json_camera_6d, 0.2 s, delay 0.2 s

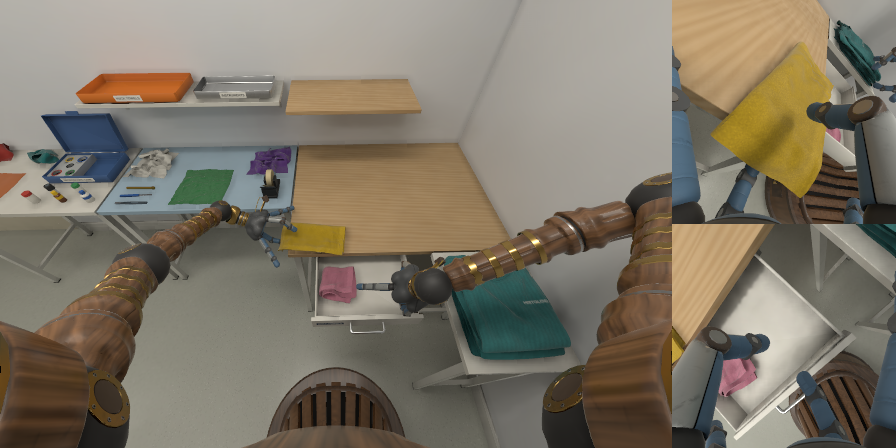R 223 218 836, 1 27 96, -4 96 -27, 57, tips 0 -38 179, 146 0 157, 0 38 179, -144 0 159. L -201 48 1055, 88 35 32, 47 -50 -73, 84, tips 0 52 179, 146 0 158, 0 -52 179, -146 0 158. Base. Head 0 52. Camera 1659, 0 -61 -79
{"right": {"position": [0.223, 0.218, 0.836], "rotation": [0.999, 0.040, -0.022, -0.045, 0.961, -0.274], "gripper": 0.057, "thumb": [0.000, -0.038, 0.179], "index": [0.146, 0.000, 0.157], "middle": [0.000, 0.038, 0.179], "ring": [-0.144, 0.000, 0.159]}, "left": {"position": [-0.201, 0.048, 1.055], "rotation": [0.092, -0.789, 0.607, 0.465, -0.505, -0.727], "gripper": 0.084, "thumb": [0.000, 0.052, 0.179], "index": [0.146, 0.000, 0.158], "middle": [0.000, -0.052, 0.179], "ring": [-0.146, 0.000, 0.158]}, "base": [0.000, 0.000, 0.000], "head": [-0.001, 0.909]}

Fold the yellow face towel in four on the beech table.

{"right": {"position": [0.223, 0.218, 0.836], "rotation": [0.999, 0.040, -0.022, -0.045, 0.961, -0.274], "gripper": 0.057, "thumb": [0.000, -0.037, 0.179], "index": [0.146, 0.000, 0.157], "middle": [0.000, 0.038, 0.179], "ring": [-0.146, 0.000, 0.158]}, "left": {"position": [-0.204, 0.046, 1.054], "rotation": [0.092, -0.789, 0.607, 0.465, -0.505, -0.727], "gripper": 0.070, "thumb": [0.000, 0.045, 0.179], "index": [0.146, 0.000, 0.157], "middle": [0.000, -0.045, 0.179], "ring": [-0.146, 0.000, 0.157]}, "base": [0.000, 0.000, 0.000], "head": [0.000, 0.909]}
